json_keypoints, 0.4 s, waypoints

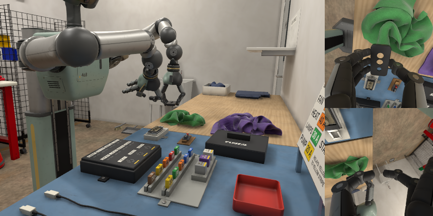R 371 68 150, -34 60 -73, -93 -14 33, 16, tips 0 -18 129, 23 103 129, 0 16 130, -23 103 129. L 444 192 117, -4 0 -100, 99 14 -4, 36, tips 0 29 145, 23 -24 147, 0 -24 147, -23 -24 147. Base. Camera 793 -901 324, -33 92 -20, 94 34 1
{"right": {"points": [411.8, -3.3, 237.3, 387.3, 70.6, 144.2, 353.8, 65.7, 156.0], "thumb": [0.0, -17.6, 128.7], "index": [23.0, 102.5, 129.3], "middle": [0.0, 15.9, 130.5], "ring": [-23.0, 102.5, 129.3]}, "left": {"points": [448.1, 192.4, 236.5, 471.1, 196.2, 115.5, 416.1, 188.4, 117.6], "thumb": [0.0, 29.1, 144.6], "index": [23.0, -24.4, 146.7], "middle": [0.0, -24.2, 146.7], "ring": [-23.0, -24.1, 146.8]}, "base": [0.0, 0.0, 0.000]}

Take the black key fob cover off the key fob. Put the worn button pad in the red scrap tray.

{"right": {"points": [408.5, 20.3, 228.4, 394.0, 65.7, 116.9, 359.4, 62.7, 125.9], "thumb": [0.0, -17.6, 128.8], "index": [23.0, 101.8, 128.9], "middle": [0.0, 16.2, 130.6], "ring": [-23.0, 101.8, 128.9]}, "left": {"points": [448.2, 192.2, 236.5, 464.0, 195.0, 115.9, 423.5, 189.3, 117.4], "thumb": [0.0, 5.1, 136.6], "index": [23.0, -9.4, 141.7], "middle": [0.0, -9.2, 141.7], "ring": [-23.0, -9.1, 141.7]}, "base": [-0.1, 0.0, 0.000]}
